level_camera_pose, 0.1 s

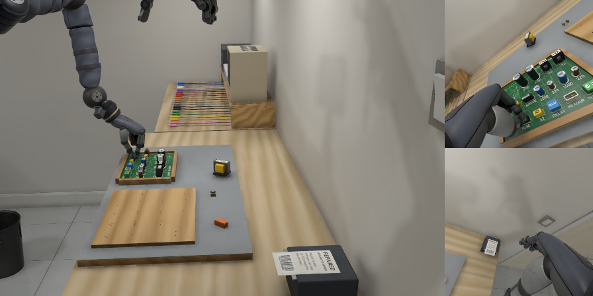R -76 56 808, 0 100 0, 96 0 -27, 96, tips 15 -12 123, 21 106 124, 4 106 125, -13 107 122, -28 104 102. L -293 535 1443, 1 100 1, -99 1 -16, 0, tips 13 -43 123, 17 -52 126, 6 -45 64, -10 -42 57, -22 -41 52. Camera 585, -1 34 94, 100 2 0
R481514452500600500596500473096t500500500i500500500m500500500r500500500l500500500 L427634611501600501401501484000t500500500i500500500m500500500r500500500l500500500

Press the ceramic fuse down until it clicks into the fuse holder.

R482514453500600500596500473096 L427636611500600500401500485000t503493498i501510496m500500501r500501502l501500501
